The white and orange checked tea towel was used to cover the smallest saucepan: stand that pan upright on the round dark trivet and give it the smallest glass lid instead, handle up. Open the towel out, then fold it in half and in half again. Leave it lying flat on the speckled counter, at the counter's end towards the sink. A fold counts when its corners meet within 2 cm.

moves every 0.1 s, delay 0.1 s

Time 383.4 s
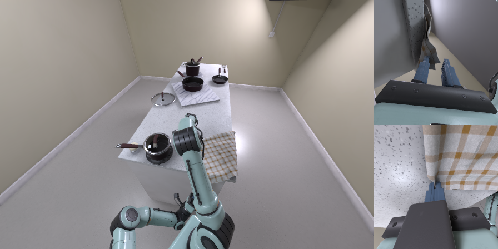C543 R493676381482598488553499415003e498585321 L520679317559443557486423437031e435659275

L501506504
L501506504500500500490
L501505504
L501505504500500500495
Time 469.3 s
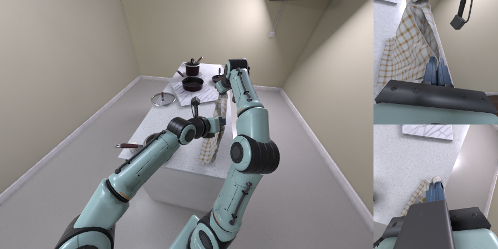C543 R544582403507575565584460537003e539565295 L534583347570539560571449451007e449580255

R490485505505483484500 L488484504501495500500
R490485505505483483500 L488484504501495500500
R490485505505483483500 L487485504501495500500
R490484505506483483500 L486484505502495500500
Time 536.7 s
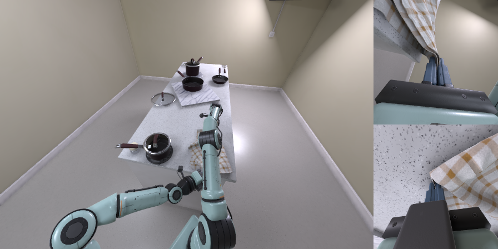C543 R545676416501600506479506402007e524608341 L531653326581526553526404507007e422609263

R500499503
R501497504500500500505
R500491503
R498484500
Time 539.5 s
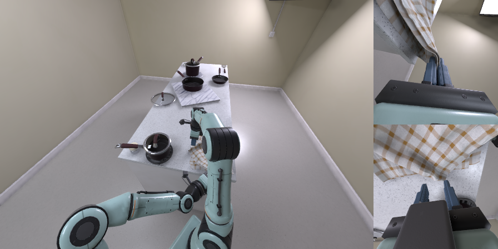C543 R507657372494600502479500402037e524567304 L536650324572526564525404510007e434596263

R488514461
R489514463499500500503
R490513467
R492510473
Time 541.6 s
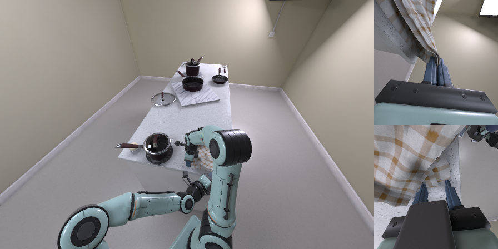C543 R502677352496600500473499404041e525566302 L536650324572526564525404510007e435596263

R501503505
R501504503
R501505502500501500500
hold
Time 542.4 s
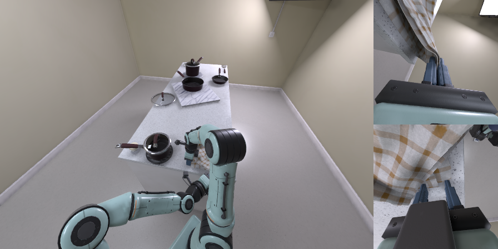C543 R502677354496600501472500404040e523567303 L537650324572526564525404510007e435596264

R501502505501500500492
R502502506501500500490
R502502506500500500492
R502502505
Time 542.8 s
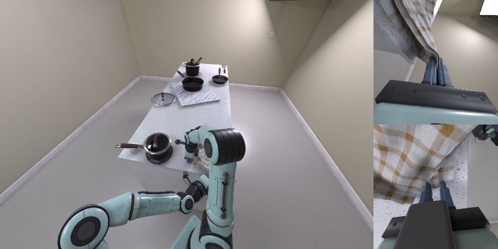C543 R503677356497600503473502404016e522567303 L537650324572526564525404510007e435596264

R501503504499500501497
R501502502
R500502501500500500500
hold
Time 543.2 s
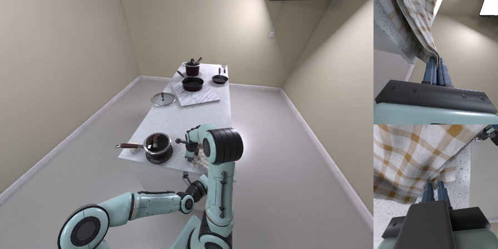C543 R503677357496600502473501404014e521567304 L536650324572526564525404510007e435596264

hold
hold
R501502502500500500495
R502502504500500500493
hold
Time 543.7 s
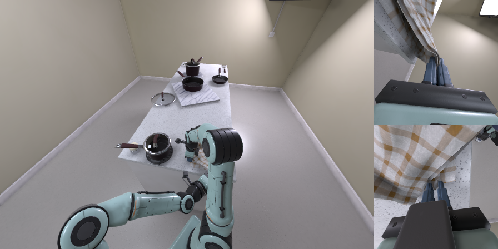C543 R503677358497600502472502404005e521567304 L536650324572526564525404510007e435596264

R501501503
hold
hold
hold
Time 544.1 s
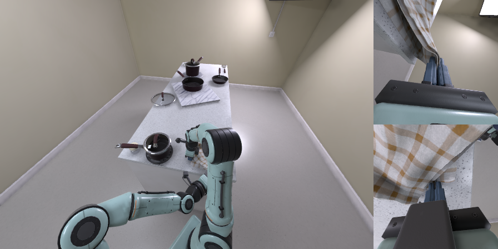C543 R503677358497600502472501404004e521567304 L536650324572526564525404510007e435596263

hold
R500499500
R500496500
R500493499500500500495
R500490498
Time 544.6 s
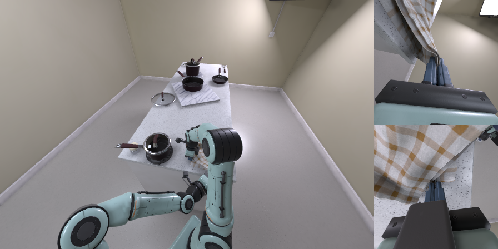C543 R503676358497600502472501404003e521567303 L536650324572526564525404510007e435596263

R500490498
R500491499
R500494499
hold
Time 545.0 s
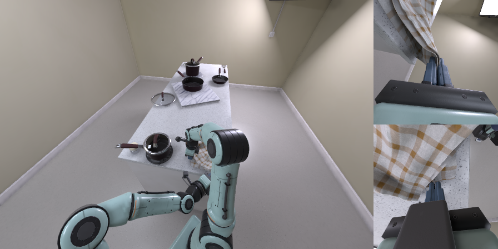C543 R503673358497600502472501404002e525566302 L536650324572526564525404510007e435596263

hold
hold
R500500498
R500500495
R500500492
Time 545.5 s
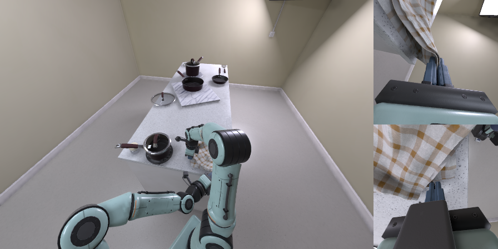C543 R503672357497600502472501404002e526566301 L536650324572526564525404510007e435596263

R500499491
R500499490
R500498490
R499499489
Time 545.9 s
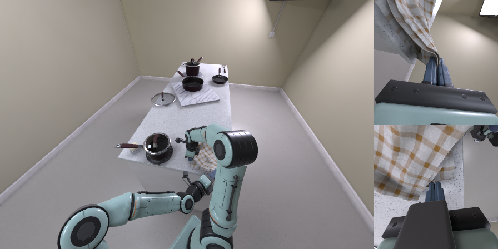C543 R503672354497600503472502404002e530566300 L536650324572526564525404510007e435596263

R500499489
R500499490
R500499492
R500499495
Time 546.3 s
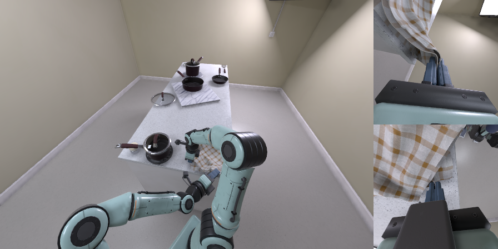C543 R503672350497600503472502404002e534566299 L536650324572526564525404510007e435596263

hold
hold
hold
R502495500
R504490501
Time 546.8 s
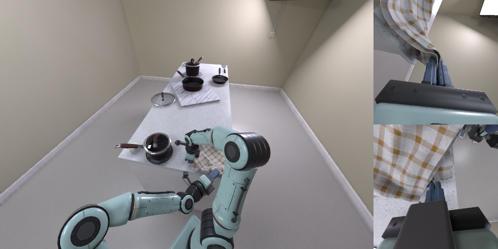C543 R503671350497600502472502404002e536566298 L536650324572526564525404510007e435596263

R506484502
R507481503
R508480504
R509480504
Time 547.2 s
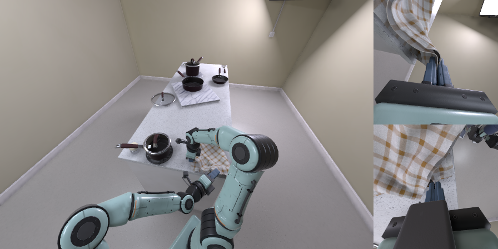C543 R505666351497600503472502404002e543567296 L536650324572526564525404510007e435596263

R510481505
R511481505
R512481505
R513482506
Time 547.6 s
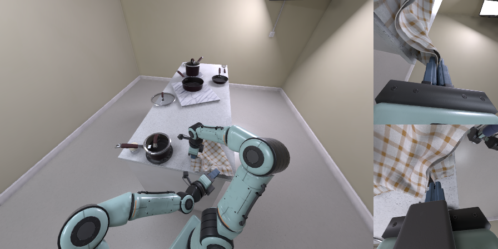C543 R508660352497600503472502404002e547567295 L536650324572526564525404510007e435596263

R513482506e516505496
R513483506
R512485505
R510487505
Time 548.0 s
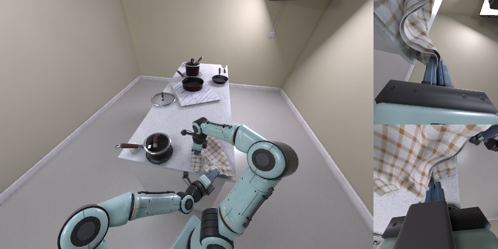C543 R513653354497600503472502404002e553569293 L537650324572526564525404510007e435596263

R507491503
hold
R501499500
hold
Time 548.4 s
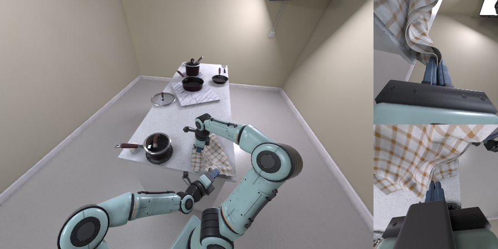C543 R515650355497600503472502404002e554569292 L536650324572526564525404510007e435596263

hold
R500498500502498500500
R500496501505495500500
R500493501509491500500
R499490502512489499500
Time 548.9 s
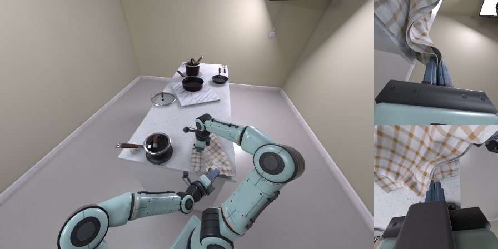C543 R515649355497600507477506403002e557570291 L536650324572526564525404510007e435596263

R499488502514487499500
R499487502515486499500
R499489502512488499500
R499492501509491499500
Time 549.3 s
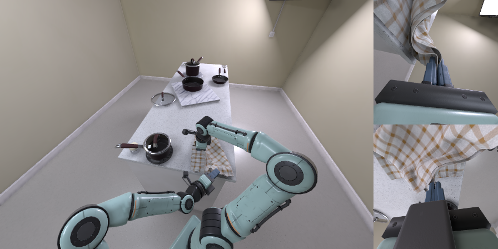C543 R515645356496597523492522403002e564572286 L536650324572526564525404510007e435596263

R499495501505495499500
hold
hold
hold
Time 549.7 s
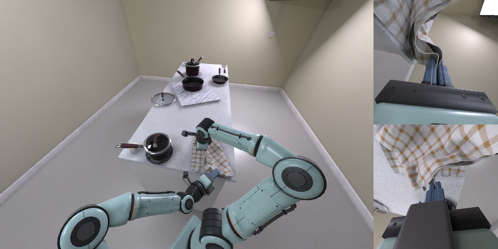C543 R515644356496596527496527404002e566573285 L536650324572526564525404510007e435596263

hold
R501498500
R501496499
R502493499
R502492499
R502491499
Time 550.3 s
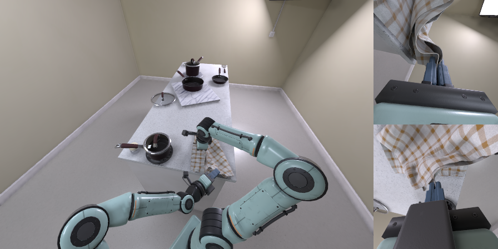C543 R515642356496596527496526404002e566573284 L536650324572526564525404510007e435596263

R502491499e506503499
R502491499
R501492499
hold
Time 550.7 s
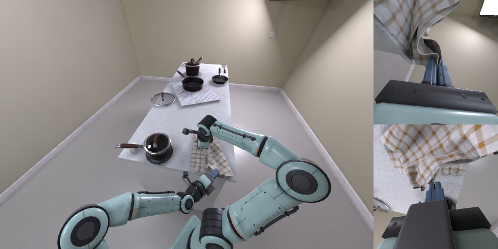C543 R516640356496596527496527404002e567574284 L536650324572526564525404510007e434596263

hold
hold
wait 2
R500499499
R500497498
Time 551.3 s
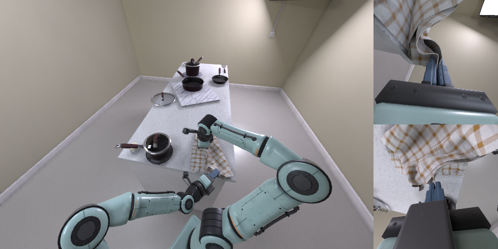C543 R516639355496596527496526404002e568574284 L536650324572526564525404510007e435596263

R500496496
R500495495
R500495495
R500495495
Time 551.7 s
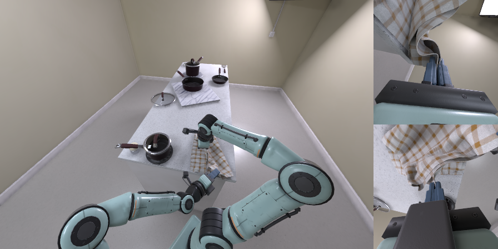C543 R516637354496596527496527404002e569574283 L536650324572526564525404510007e435596263

hold
hold
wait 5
R499504500
R498509499
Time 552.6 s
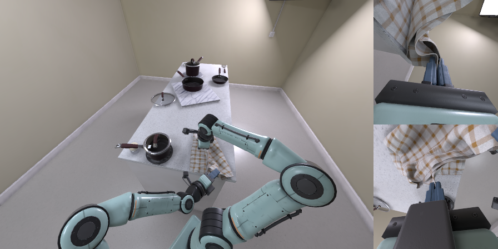C543 R516636353496596527496526404002e569575282 L536650324572526564525404510007e435596263

R497514498
R497516498
R497516498
R496516498
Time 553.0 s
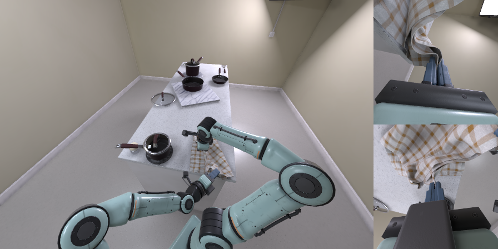C543 R515641353496596527496527404002e568574283 L536650324572526564525404510007e435596263

R496516498e499500503
R496516497
R496516496
R495516496500501500500
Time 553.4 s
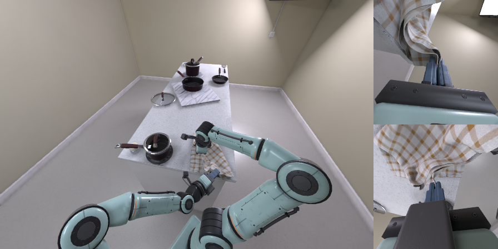C543 R514646352496596527496526404002e567574284 L537650324572526564525404510007e435596263

R495516496499502500500
R494515496498503500500
R494515495497503501500
R493514495497504501500
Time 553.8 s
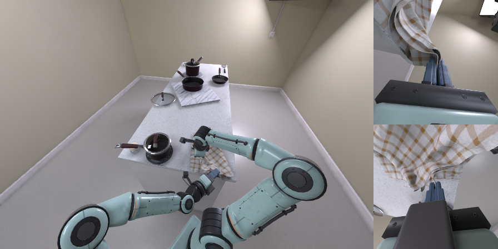C543 R512652351496597525494525403002e564572285 L536650324572526564525404510007e435596263

R492514495496504501500
R492514495496505501500
R492514495496505500500
R492514495496505500500
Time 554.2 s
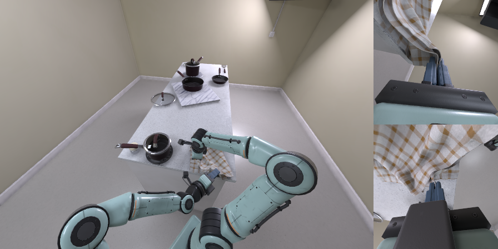C543 R510657349496598521488521403002e560570288 L536650324572526564525404510007e435596263

R493513495497505500500
R494511496497504501500
R496507498
hold
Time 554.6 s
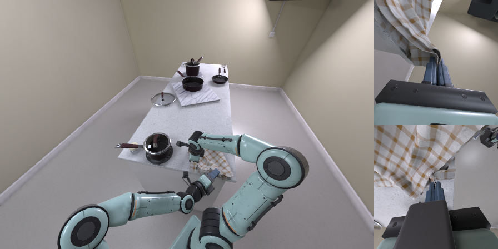C543 R507661347497598517483517403002e555569290 L536650324572526564525404510007e435596263

R499501500
hold
hold
R499503499499501500500
R498506498498502500500
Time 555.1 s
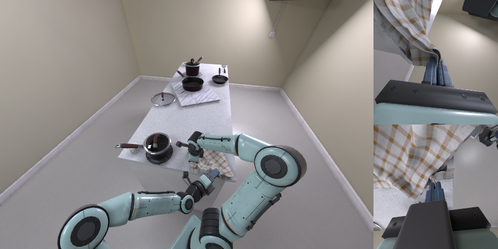C543 R507662347497598517483516403002e555569290 L536650324572526564525404510007e435596263

R496510497496503501500e492499508
R496512497495503501500
R495514497495503502500
R496514497495503501500
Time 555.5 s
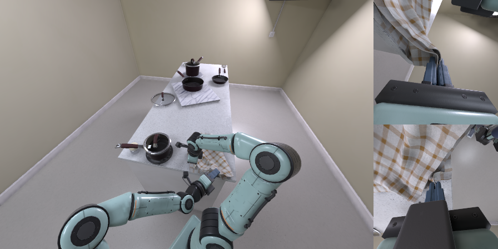C543 R505665346496599513480512403002e553568292 L536650324572526564525404510007e435596263

R496514497496503501500
R496513497497502501500
R497513498498502501500
R498513498
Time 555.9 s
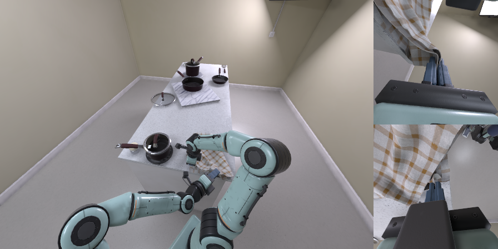C543 R504671345495600508476507403002e546567295 L536650324572526564525404510007e435596264

R499512498
R499512498
R499511498
R499510498
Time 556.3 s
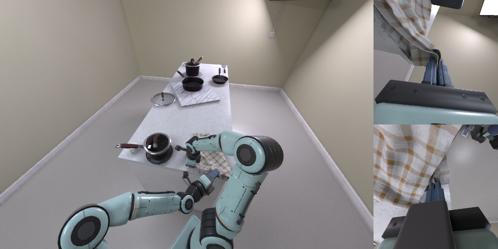C543 R503675345495600508476506403002e541566297 L536650324572526564525404510007e435596264

hold
hold
R500501500
hold
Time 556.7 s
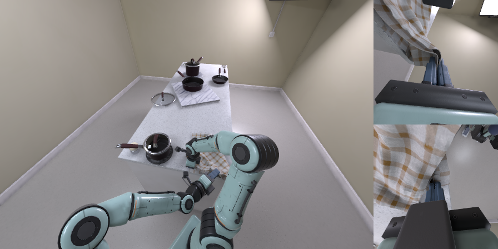C543 R503676345495600508476507403002e540566297 L536650324572526564525404510007e435596264

R500501500
R500501499499500500510
R499501498499500500507
R499500497500500500509
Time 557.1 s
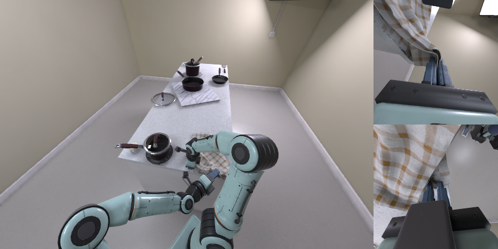C543 R503676344495600507476506403008e539566297 L536650324572526564525404510007e435596264

R498499495
R498499494500500500517
R498499493
R499499495
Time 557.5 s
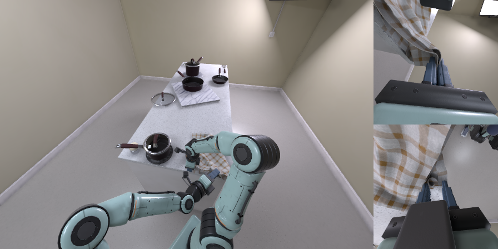C543 R503676343495600507476506403030e541566297 L536650324572526564525404510007e435596264

R499500496
R499499499
R498495500
R498490501
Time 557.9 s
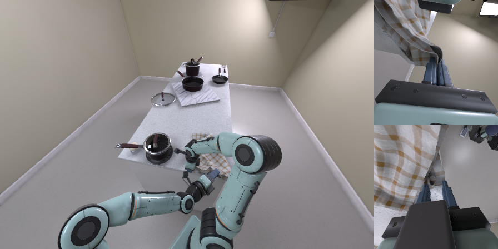C543 R502676342495600507476506403030e542566296 L536650324572526564525404510007e435596263

R497484501
R499480500500500500508
R502478500
R508477499500500500511e529507491
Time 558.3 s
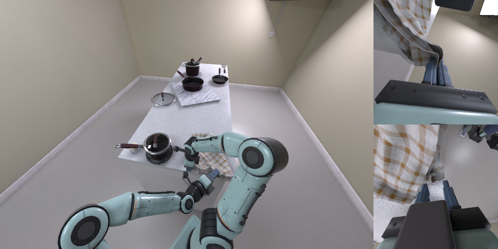C543 R502669342495600507476506403038e547567294 L536650324572526564525404510007e435596263

R512477500e531509490
R514478499500500500505
R514481499
R512484499
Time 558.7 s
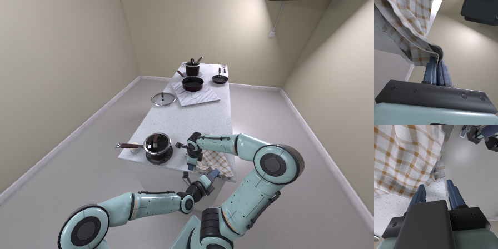C543 R505663341495600507476506403050e555569291 L537650324572526564525404511007e435596263

R507490500
R503495500
L500500500
hold
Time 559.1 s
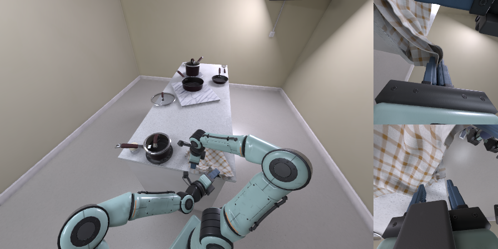C543 R508659341495600507476506403050e560571289 L536650324572526564525404510007e435596263

hold
R499500503500497500500
R498499506500493499500
R496497511499487499500
R495496515499482498500
R494495518499479498500
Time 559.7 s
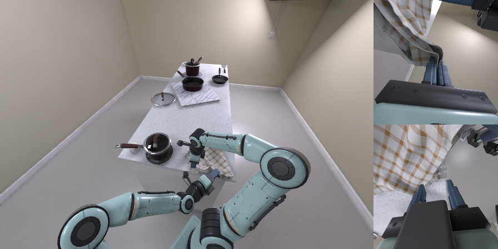C543 R507658344496600506485506401050e558570291 L536650324572526564525404510007e435596263

R494495519499478498500
R494495519499478498500e484498513
R494495519499478498500
R494496519499478498500
